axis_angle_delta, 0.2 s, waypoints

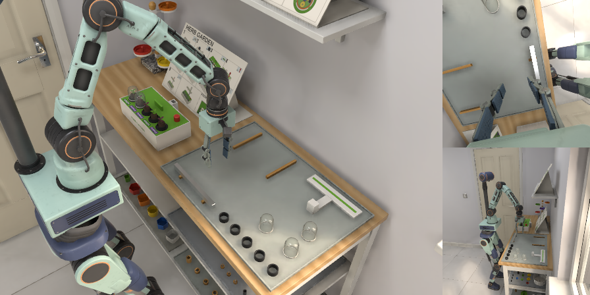R 418 -142 141, 0 1 -100, -100 0 0, 61. Base. Camera -151 -935 1058, 44 60 -67, 80 -60 0

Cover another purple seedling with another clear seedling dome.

position: 0.3 -5.5 -0.7; rotation: -0.96 -0.25 -0.12 0.5
base: 0.0 0.0 0.0
